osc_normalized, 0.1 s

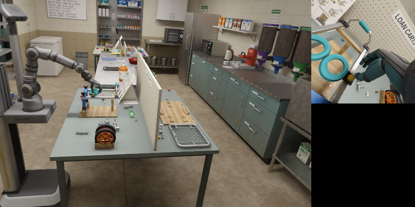R 516 22 214, 0 0 -100, 100 1 0, 27, tips 13 20 105, 18 59 105, 3 60 105. Base. Camera 651 -1655 831, 18 90 -38, 98 -17 8

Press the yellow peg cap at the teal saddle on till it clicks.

[-0.001, 0.000, -0.007, 0.000, 0.000, 0.000, 0.32, 0.000, 0.000, 0.000, 0.000, 0.000, 0.000, 0.000, 0.000, 0.000, 0.000, 0.000, 0.000]
